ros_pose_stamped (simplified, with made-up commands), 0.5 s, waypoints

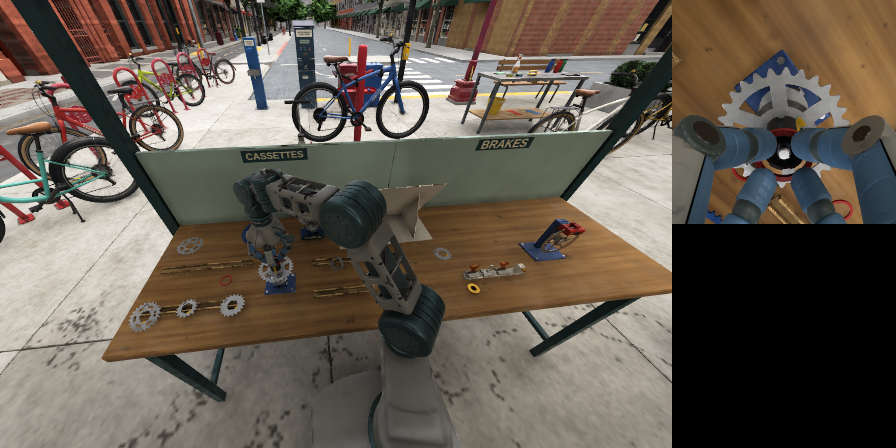R 515 291 155, 0 0 -100, -12 99 0, 22, tips 0 -21 157, 20 0 157, 0 21 158, -21 0 157. Base. Head -8 42. Camera 23 152 724, 74 -10 -67, -14 -99 0
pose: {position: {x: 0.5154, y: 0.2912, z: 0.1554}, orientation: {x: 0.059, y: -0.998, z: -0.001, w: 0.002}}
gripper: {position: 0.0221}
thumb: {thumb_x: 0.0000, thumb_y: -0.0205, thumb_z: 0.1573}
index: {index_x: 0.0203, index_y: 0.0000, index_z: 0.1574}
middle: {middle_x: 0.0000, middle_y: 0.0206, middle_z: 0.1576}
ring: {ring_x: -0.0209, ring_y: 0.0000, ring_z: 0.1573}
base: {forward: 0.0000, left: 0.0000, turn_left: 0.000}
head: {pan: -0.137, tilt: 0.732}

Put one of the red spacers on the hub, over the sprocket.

pose: {position: {x: 0.5155, y: 0.2915, z: 0.1474}, orientation: {x: 0.064, y: -0.998, z: -0.001, w: 0.003}}
gripper: {position: 0.0073}
thumb: {thumb_x: 0.0000, thumb_y: -0.0125, thumb_z: 0.1539}
index: {index_x: 0.0083, index_y: 0.0000, index_z: 0.1518}
middle: {middle_x: 0.0000, middle_y: 0.0075, middle_z: 0.1510}
ring: {ring_x: -0.0089, ring_y: 0.0000, ring_z: 0.1517}
